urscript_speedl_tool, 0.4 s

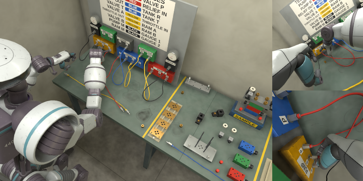R -269 1171 1263, -16 13 98, 1 99 -13, 1, tips 21 43 153, 24 73 155, 9 56 79. L -440 1109 1050, 24 91 35, -51 42 -75, 18, tips 24 -31 133, 25 -85 135, 8 -54 93. Base. Camera 2067, 1 80 59, 100 -2 0

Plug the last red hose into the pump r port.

speedl(in_tool([0.013, -0.002, 0.013, 0.00, 0.00, 0.00]), a=5) # right
rq_move(255) # right
set_thumb([0.000, 0.000, 0.000]) # right
set_index([0.000, 0.000, 0.000]) # right
set_middle([0.000, 0.000, 0.000]) # right
speedl(in_tool([0.000, 0.000, 0.000, 0.00, 0.00, 0.00]), a=5) # left
rq_move(216) # left
set_thumb([0.000, 0.000, 0.000]) # left
set_index([0.000, 0.000, 0.000]) # left
set_middle([0.000, 0.000, 0.000]) # left
set_base([0.000, 0.000, 0.000])
